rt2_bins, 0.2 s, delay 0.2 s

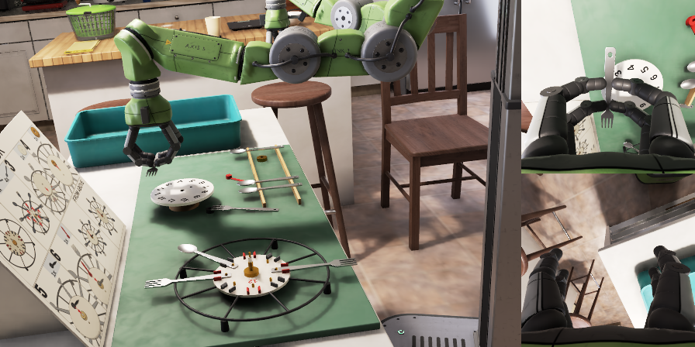R 517 -466 984, 0 0 -100, 0 100 0, 126, tips 18 -74 147, 18 74 147, -18 74 147, -18 -74 147. L 639 264 919, 1 0 -100, -97 -26 -1, 6, tips 19 11 131, 18 -10 131, -18 -8 131, -18 9 131. Base. Camera 114 1389 1362, 24 -90 -37, -97 -23 -8

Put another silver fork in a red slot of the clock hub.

0 128 128 128 128 128 128 0 128 128 128 128 128 128 128 128 128 128 128 128 101 163 127 129 128 129 255 128 128 128 128 128 128 128 128 128 128 128 128 128 128 128
